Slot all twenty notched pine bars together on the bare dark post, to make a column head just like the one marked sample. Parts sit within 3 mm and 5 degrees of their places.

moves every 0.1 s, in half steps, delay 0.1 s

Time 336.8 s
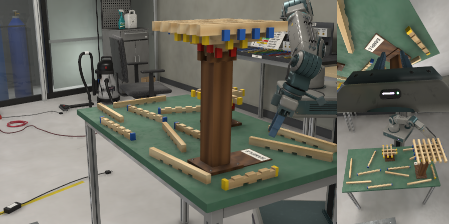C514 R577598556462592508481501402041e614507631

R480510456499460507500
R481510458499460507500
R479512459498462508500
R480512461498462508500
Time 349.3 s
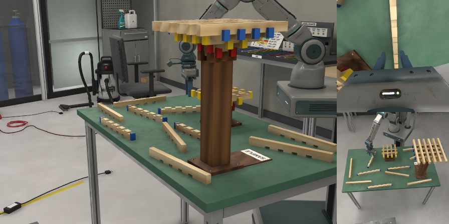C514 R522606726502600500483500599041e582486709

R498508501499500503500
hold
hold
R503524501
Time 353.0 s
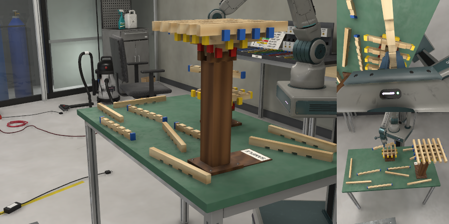C514 R550573692500600500572500569018e621461692

R539542451500534500500
R525550470500524500500
R513544486500514500500
R503526496
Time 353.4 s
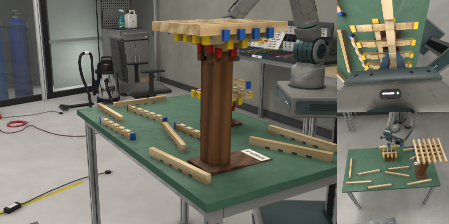C514 R558580681500600500586500550018e622462687

hold
R500500500
hold
hold
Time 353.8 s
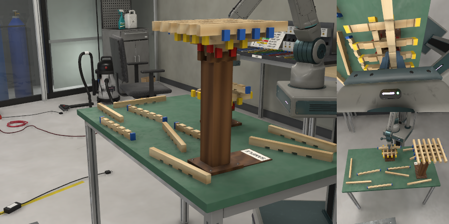C514 R558584680500600500588500548018e620463686

R503502501500502500500
R503506501
R503510501
R501514502
R501516502
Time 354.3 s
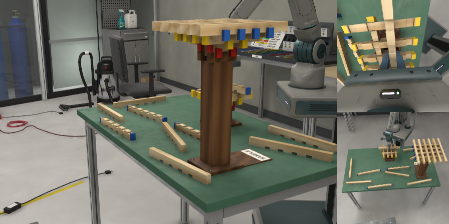C514 R559585680500600500588500547018e620463685

R500516500
R500514500
R500512500
R500510500
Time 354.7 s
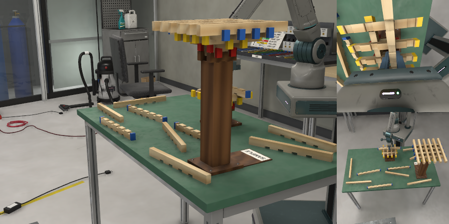C514 R559589681500600500588500548018e618464684

R500508500
hold
hold
hold
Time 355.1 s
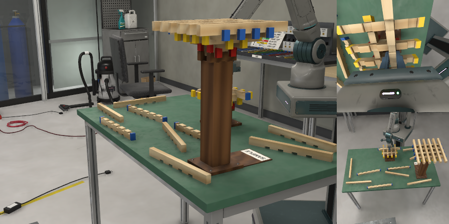C514 R559590681500600501588500548018e617465684

R500500500500500500523
hold
hold
hold
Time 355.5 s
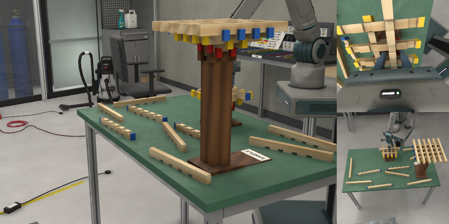C514 R559590680500600500588500548041e617465684

R501488502
R501464502
R487444505
R462434510500498500500
R434452514500496500500
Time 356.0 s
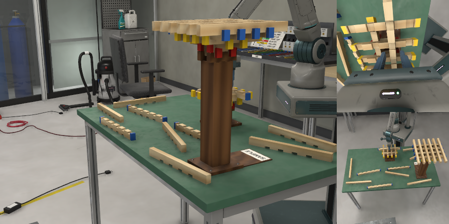C514 R558584681500600500588500548041e620463686

R412484519500496500500
R401514523500494500500
R397530525500494500500e412548478
R401534523500494500500e413554484
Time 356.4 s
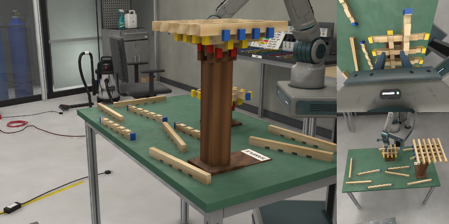C514 R541579685500600500586500550041e612467685

R401538523500494500500e415558492
R403540524498494501500
R403540524498494501500
R403540522499494503500
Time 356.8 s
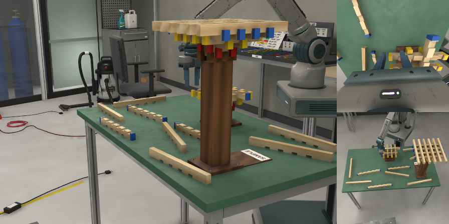C514 R521587690501600500584499554041e593479683

R401540523501494502500
R403540524501494502500
R403542524498494501500
R405544523498496501500
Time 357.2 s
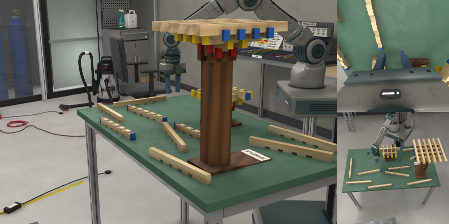C514 R500595695501600501581499558041e577495686

R407548522499496503500
R426548516499496503500
R454544512499496503500
R478530505
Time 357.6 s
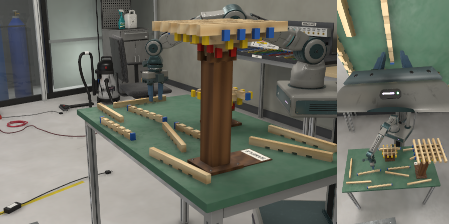C514 R482605699501600500579500561041e565516692

R492514502
hold
R500500500500500500500
hold
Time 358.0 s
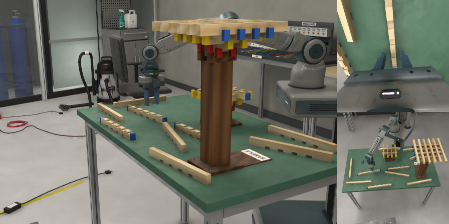C514 R479609700500600500579500561041e562522694

hold
R500524500
R500548500
R500562500
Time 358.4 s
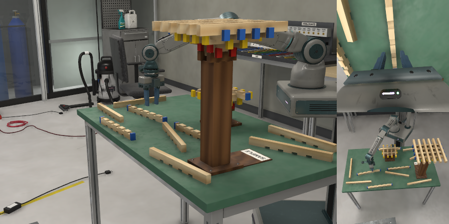C514 R479610700500600500579500562041e562523694

R499554498
R500542500
R500528500
R500514500
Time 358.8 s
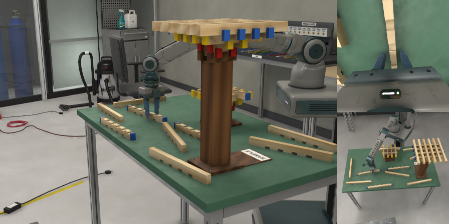C514 R479622700500600500579500562041e560530694

hold
hold
R500498500500500500460
hold
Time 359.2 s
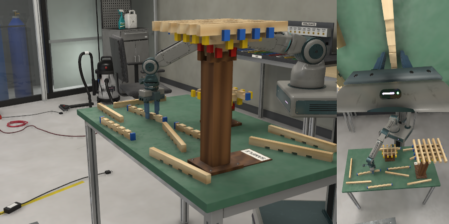C514 R479624700500600500579500562041e560531694

hold
hold
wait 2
R502474499
R508444498
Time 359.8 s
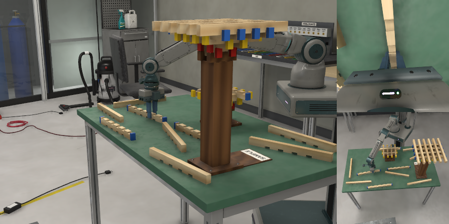C514 R479623700500600500579500562018e560531694

R522416490
R539406480502502499500
R555404472502504499500
R565408468500506500500
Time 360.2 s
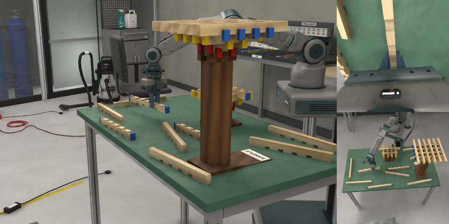C514 R483609698500600500579500561018e565516691

R569412468499506498500e562404468
R573416466501506497500
R582428461501506497500
R589438458500506500500
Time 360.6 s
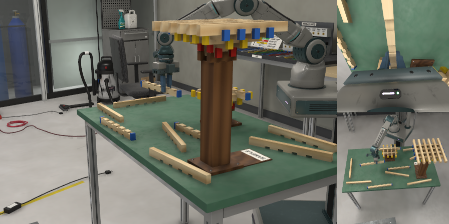C514 R497590691500600500582500558018e578495685

R595454456500506500500
R600468453502506499500
R603484452501506497500
R604492449
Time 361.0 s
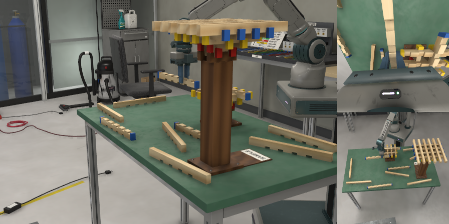C514 R516580682499600500584501554018e595479680

R603498452499504498500
R603500452500506500500
R603506452502506499500
R596514454502504499500
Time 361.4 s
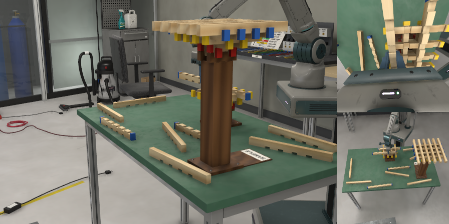C514 R538579671499600500586501551018e610469679

R568524467
R539530480499502498500
R516522491
hold
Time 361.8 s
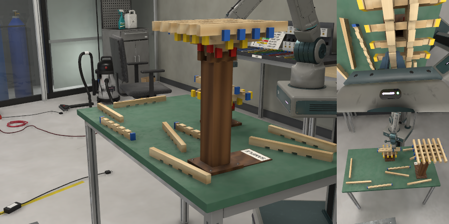C514 R553584664500600500587500549018e618466677

hold
hold
R499506503500502500500
R499512503
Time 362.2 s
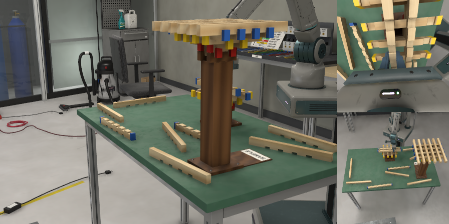C514 R554585663500600500587500549018e617466677

R499516503
R500516500501500502500
R500514500
R500512500
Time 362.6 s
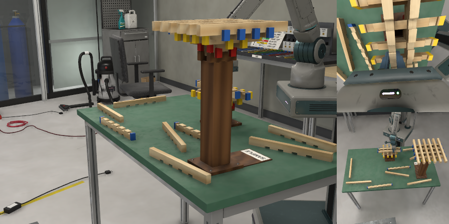C514 R554588664500600500588500548018e616468676

R501510502
R501508502
R500506500
hold
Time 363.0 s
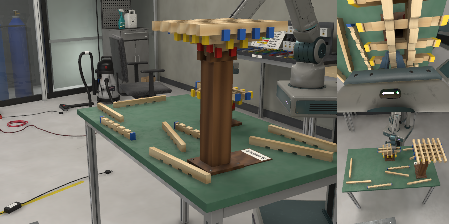C514 R554590664499600500588500548018e615468675

hold
R500500500500500500523
hold
hold
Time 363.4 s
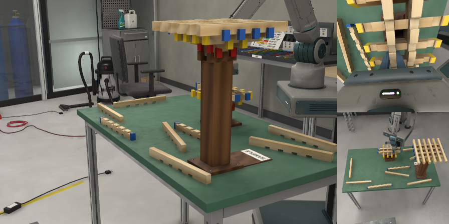C514 R554590664500600500588500548029e614468675

hold
R500496500
R500474500
R496450497
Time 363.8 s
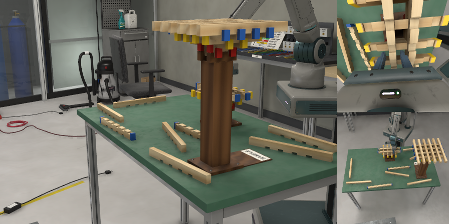C514 R554590664500600500588500548041e615468675

R480436477500498500500
R458442453
R437468432500498500500
R430498424499496498500
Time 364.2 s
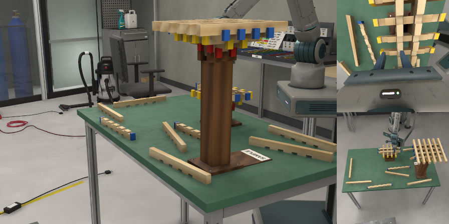C514 R548578657500600500587500549041e618467676

R432528423499496498500
R437552428500496500500e442564441
R445572439e443570443
R452584447498496501500
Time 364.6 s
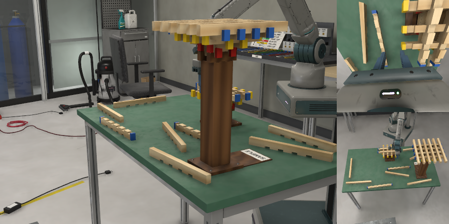C514 R533587640501600501586499551041e604481662

R458592457
R464592465498498501500
R476578474
R488556486499498503500
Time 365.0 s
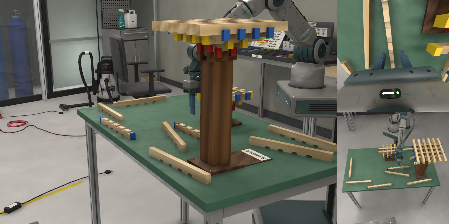C514 R526603633501600500585499553041e595493656

R496528497
R498508501
hold
R500500500
R500504500
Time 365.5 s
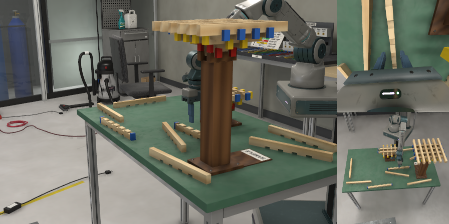C514 R525609632500600500585500553041e592498654

R500524500
R499548503
R498558501
R500556500
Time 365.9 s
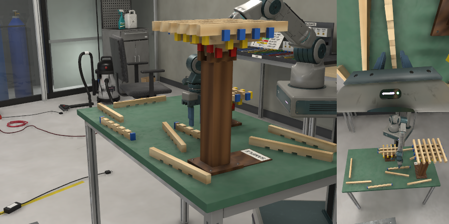C514 R524614632500600500585500553041e591500654

R502542499
R501530502
hold
R500504500
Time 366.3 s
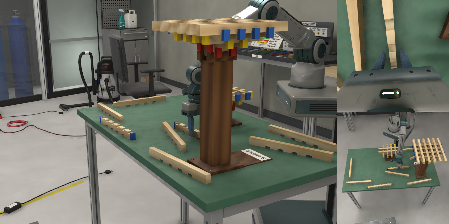C514 R524623632500600500585500553041e588506652

hold
R500500500500500500460
hold
hold
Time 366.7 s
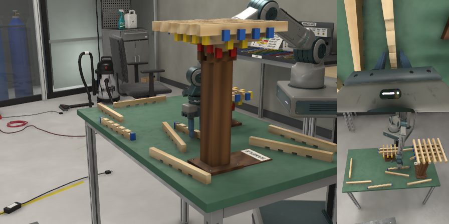C514 R524624632500600500585500553023e588506652

hold
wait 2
R501474502
R503446505
R506418515
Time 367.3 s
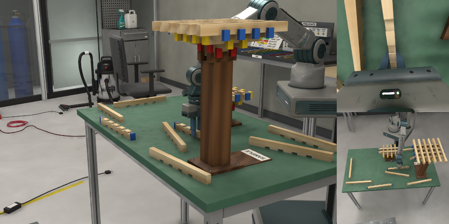C514 R524622632500600500585500553018e588505653

R508404527500502500500
R512398539
R516398546501504497500
R517404555
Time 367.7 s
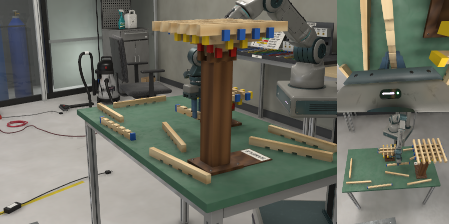C514 R526603637499600500585501553018e595492658

R520410560500504500500
R524422571
R528436583502504499500
R528468592
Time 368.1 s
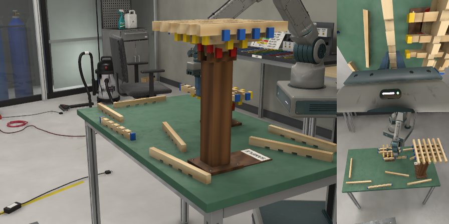C514 R530584650499600500586501550018e603478668

R528498592502502499500
R521522566500502500500
R513530536
R505524513
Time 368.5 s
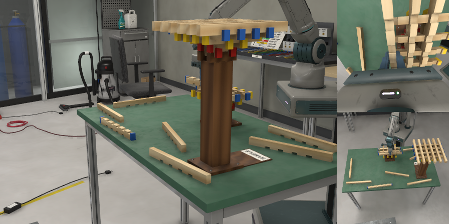C514 R536582667500600500587500549018e607472676

hold
hold
hold
R502506499500502500500
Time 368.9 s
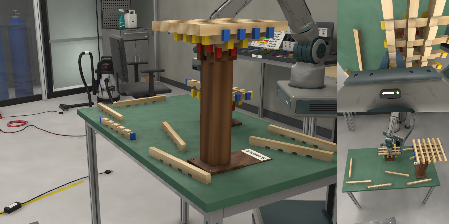C514 R537585669500600500587500549018e606472676

R502512499499504498500
R502516499
R500514500
R500514500
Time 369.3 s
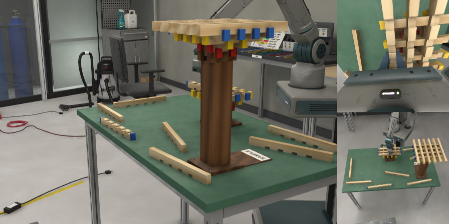C514 R537587669501600500588499547018e605473676

R500514500500498500500
R500512500
R500508500
hold
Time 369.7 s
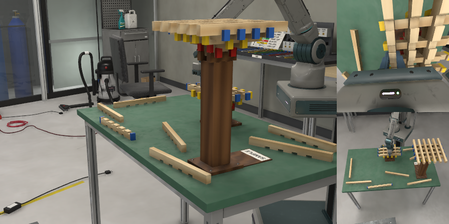C514 R537590669501600500588499548018e604474675

R500500500
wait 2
R500500500498500501523
hold
R500500500500500500500
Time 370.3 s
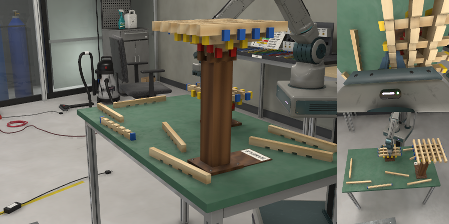C514 R537591669500600500588500548030e604474675

hold
R500486500
R501462502
R496440518500504500500
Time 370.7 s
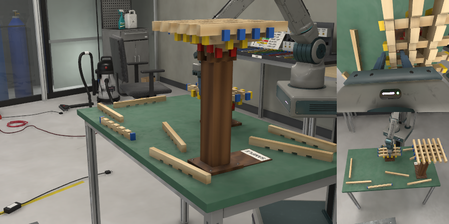C514 R537590669500600500588500548041e604474675

R487432546500510500500e521480521
R477442577500516500500
R473462595500520500500
R472478605500522500500
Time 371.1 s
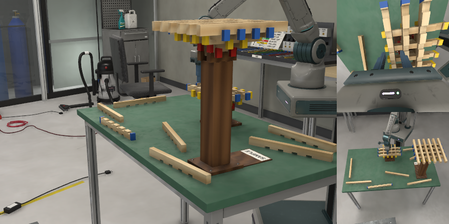C514 R534577677500600499591500542041e608470680

R470486606500522500500
R468488607502520499500
R468488607502520499500
R468488607500520500500
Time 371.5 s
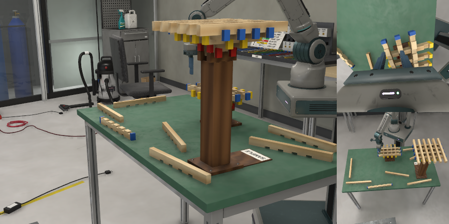C514 R528573699500600500596500528041e604471687

R471490608500520500500
R470496606500520500500
R471502603500520500500
R475514587501518502500
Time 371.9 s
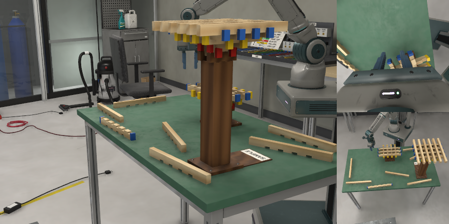C514 R522571722501600499599500513041e596474694

R485526556501512502500
R493526524501506502500
R497514506
R499504503500502500500
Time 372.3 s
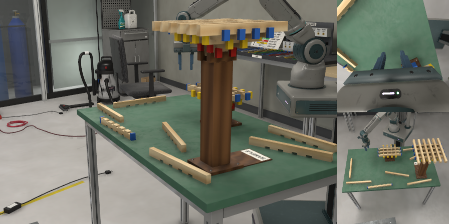C514 R518575735500600500600500504041e590479699

R500500500
hold
B501500503
B506500513
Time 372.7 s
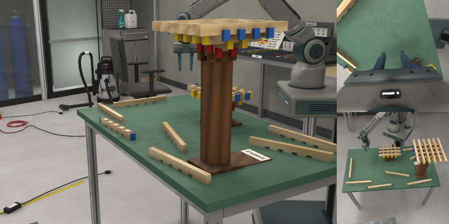C514 R518576735500600500600500503041e589479699

B512500529
B518501545
R498502497 B524501559
R500500496 B528502568
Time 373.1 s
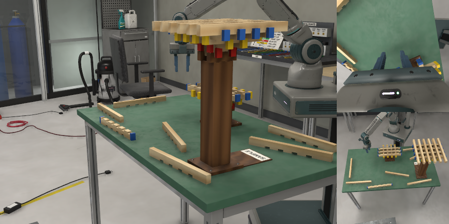C514 R512576725500600500600500510041e586479695

B531502575
B532503580
B533503580
B532503577
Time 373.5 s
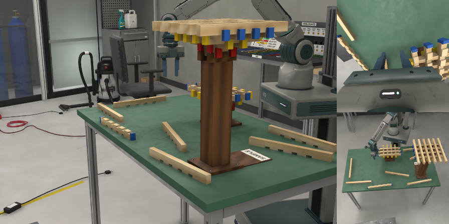C514 R499576693500600500596500529041e577479678

B529503569
B525502560
B521502547
B515501533
